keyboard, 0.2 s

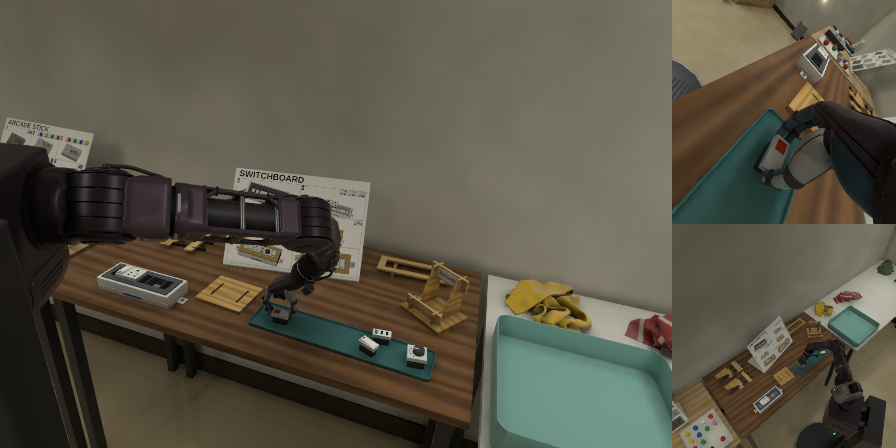R -90 685 890, 0 100 0, -96 0 27, 42, tips 13 10 105, 20 65 106, 5 65 106, -8 34 56, -18 33 50. Base. Camera 722, 3 44 90, 100 -7 0

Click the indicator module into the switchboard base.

> x18 thumb 2 20 -5 index -1 -8 -2 middle 0 -7 -3 ring 0 0 -1 little 1 0 -2
